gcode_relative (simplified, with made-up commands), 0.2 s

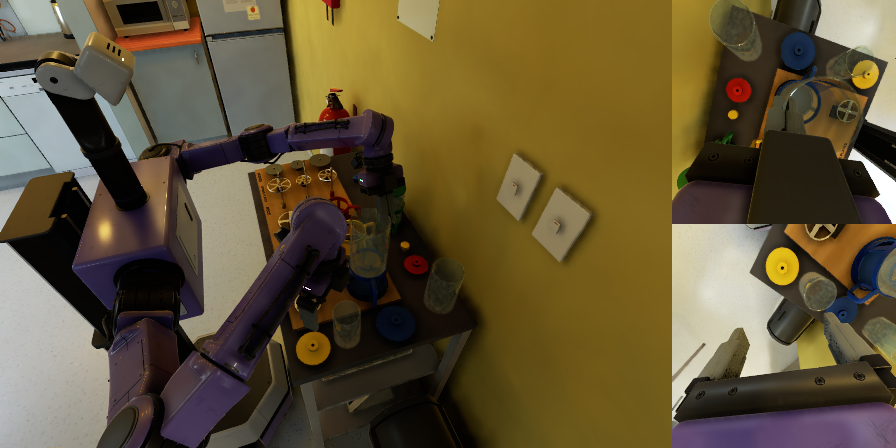R 391 -310 247, 0 0 -100, 70 71 0, 94. L 598 -126 241, 5 -42 -90, -99 -13 0, 5. Base. Camera 322 -675 818, 18 69 -70, 96 -29 -3

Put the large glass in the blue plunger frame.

T2 G91 G1 X0.0 Y0.0 Z0.0 A0.0 B0.0 C0.0 S0.0
